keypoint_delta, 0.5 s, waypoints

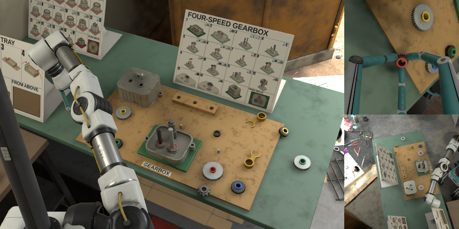R -391 1129 975, 45 87 -22, 3 -26 -97, 20, tips 0 -15 198, 14 8 198, -15 9 199. Base. Camera 1157, -5 77 64, 100 7 0

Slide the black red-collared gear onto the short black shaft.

R686409384433520515448532546t500517494i478488491m523485490 B500500500
